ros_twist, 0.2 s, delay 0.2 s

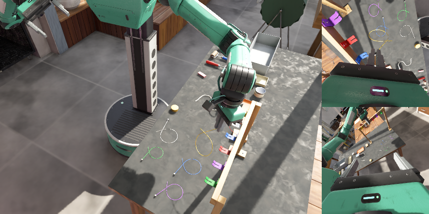R 486 -38 518, 10 88 -47, 89 -29 -35, 110. L 569 649 326, 4 -6 -100, -72 -69 1, 6. Camera 1097 653 945, -63 -26 -73, -39 92 0

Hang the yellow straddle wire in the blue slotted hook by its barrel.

right_twist: {linear: {x: 0.000, y: 0.000, z: 0.000}, angular: {x: 0.00, y: 0.00, z: 0.00}}
right_gripper: {position: 0.110}
left_twist: {linear: {x: 0.012, y: 0.067, z: -0.011}, angular: {x: 0.00, y: 0.00, z: 0.00}}
left_gripper: {position: 0.000}
